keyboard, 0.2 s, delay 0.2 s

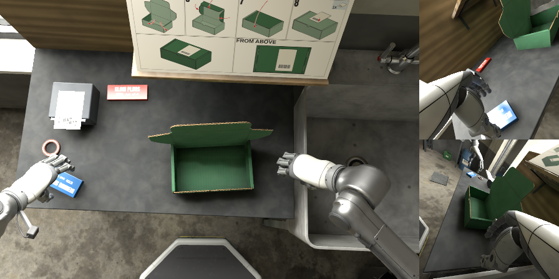R 235 963 96, -1 100 0, -86 0 51, 40, tips 14 23 134, 25 79 136, 6 79 135, -11 80 131. L -410 1001 85, 2 100 3, -45 3 -89, 76, tips 11 -5 134, 25 -97 135, 6 -97 135, -11 -98 131. Base. Camera 1079, 1 98 20, 100 -1 0

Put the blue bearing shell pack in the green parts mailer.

R> x1 L> a1 f2 x1
